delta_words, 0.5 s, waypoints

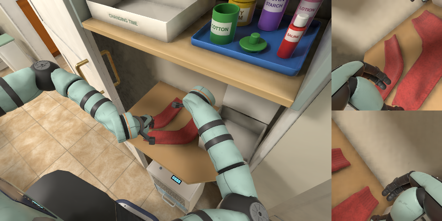R 97 560 429, 2 100 3, 46 -4 89, 38, tips 13 14 104, 18 65 106, 3 65 105. L -117 589 365, 0 100 0, -25 0 -97, 44, tips 13 -11 104, 18 -67 105, 4 -67 105. Base. Camera 1511, -7 78 62, 100 9 0

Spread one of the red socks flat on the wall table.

R right 5 down 30 away 24 tipnear 1 cw 3 tipleft 1 open 1t500500500i500500500m500500500 L right 0 tipaway 0 open 1t500500500i500500500m500500500 B500500500
